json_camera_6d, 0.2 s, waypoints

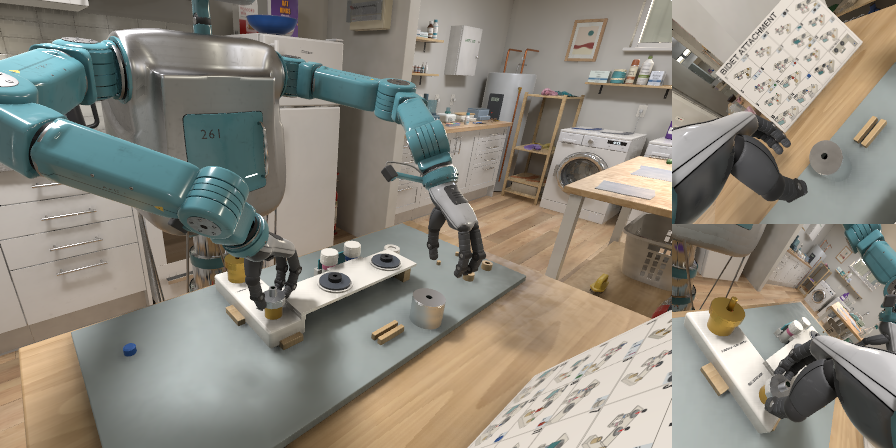R -105 118 610, -4 92 40, 59 -30 75, 31, tips 15 23 124, 25 67 125, 7 70 125. L 203 67 667, -4 93 37, -50 -34 79, 52, tips 15 -13 125, 24 -80 126, 6 -80 125. Base. Camera 436, 5 -92 -39
{"right": {"position": [-0.105, 0.118, 0.610], "rotation": [-0.808, -0.263, 0.528, 0.588, -0.301, 0.751], "gripper": 0.031, "thumb": [0.015, 0.023, 0.124], "index": [0.025, 0.067, 0.125], "middle": [0.007, 0.070, 0.125]}, "left": {"position": [0.203, 0.067, 0.667], "rotation": [-0.862, 0.158, -0.481, -0.505, -0.338, 0.794], "gripper": 0.052, "thumb": [0.015, -0.013, 0.125], "index": [0.024, -0.080, 0.126], "middle": [0.006, -0.080, 0.125]}, "base": [0.000, 0.000, 0.000]}

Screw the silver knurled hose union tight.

{"right": {"position": [-0.104, 0.118, 0.609], "rotation": [-0.573, -0.342, 0.745, 0.819, -0.207, 0.535], "gripper": 0.016, "thumb": [0.018, 0.052, 0.114], "index": [0.022, 0.053, 0.121], "middle": [0.006, 0.056, 0.120]}, "left": {"position": [0.203, 0.067, 0.667], "rotation": [-0.862, 0.158, -0.481, -0.505, -0.338, 0.794], "gripper": 0.052, "thumb": [0.016, -0.013, 0.125], "index": [0.024, -0.081, 0.126], "middle": [0.006, -0.080, 0.125]}, "base": [0.000, 0.000, 0.000]}
